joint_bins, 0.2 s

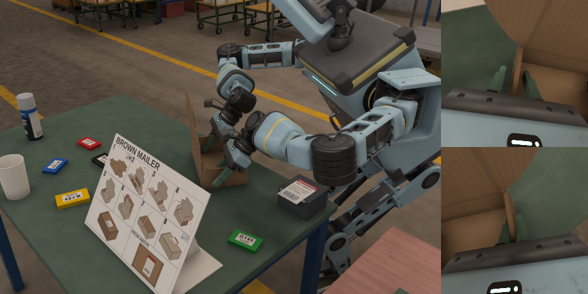R joints 120 27 -97 114 43 -85 94, 562 -74 24, 62 -2 -79, -3 -100 0, 8. L joints 124 37 -101 119 -138 77 -92, 569 129 32, 64 -2 -77, -5 -100 -2, 36. Torso joints 266. Base. Camera 794 1119 727, -20 -84 -50, -97 23 0

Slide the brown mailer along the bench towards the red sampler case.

128 128 128 128 128 128 128 15 128 128 128 128 128 128 128 83 128 141 107 139
